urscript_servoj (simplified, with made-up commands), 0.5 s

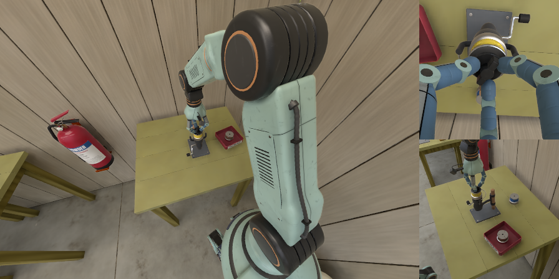R joints 3 18 100 0 54 -53, 472 -28 201, 0 0 -100, 65 76 0, 23, tips 0 -20 146, 16 9 146, -17 9 146. Torso joints 280. Base. Camera 36 169 704, 53 -33 -78, -53 -85 0
servoj([0.0581, 0.3189, 1.7523, 0.0071, 0.9422, -0.9245])
rq_move(214)
set_thumb([0.000, -0.020, 0.146])
set_index([0.016, 0.009, 0.146])
set_middle([-0.017, 0.009, 0.146])
set_torso([0.280])
set_base([0.000, 0.000, 0.0000])

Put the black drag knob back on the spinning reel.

servoj([0.0572, 0.3189, 1.7482, 0.0074, 0.9463, -0.7310])
rq_move(241)
set_thumb([0.000, -0.015, 0.142])
set_index([0.009, 0.005, 0.140])
set_middle([-0.009, 0.005, 0.140])
